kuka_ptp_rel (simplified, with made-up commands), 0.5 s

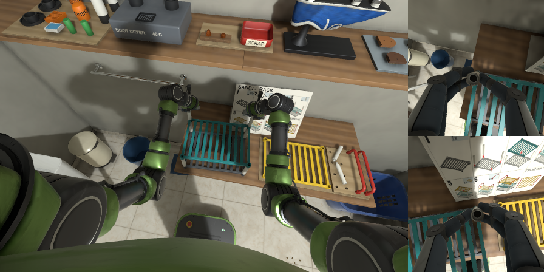R joints -1 17 92 35 -84 90, 658 -159 258, 40 -8 -91, -8 -100 6, 9, tips 0 -13 144, 12 12 145, -12 13 145. L joints -1 16 94 32 -83 91, 654 170 256, 41 14 -90, 11 -99 -10, 8, tips 0 12 143, 12 -13 145, -12 -14 145. Torso joints 816. Base. Camera 98 10 984, 49 7 -87, 15 -99 0

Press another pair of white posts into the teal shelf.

R: PTP_REL {A1 -0.01, A2 0.19, A3 -3.21, A4 0.22, A5 2.31, A6 -1.61}
R: GRIP(0.0)
R: SET_thumb({thumb_x 0.0, thumb_y 5.3, thumb_z -7.4})
R: SET_index({index_x 0.0, index_y 0.3, index_z 1.1})
R: SET_middle({middle_x 0.0, middle_y 0.9, middle_z 1.3})
L: PTP_REL {A1 0.04, A2 0.13, A3 -3.03, A4 0.23, A5 2.28, A6 -1.47}
L: GRIP(0.0)
L: SET_thumb({thumb_x 0.0, thumb_y -2.9, thumb_z -5.9})
L: SET_index({index_x 0.0, index_y -3.8, index_z 4.9})
L: SET_middle({middle_x 0.0, middle_y -3.4, middle_z 4.7})
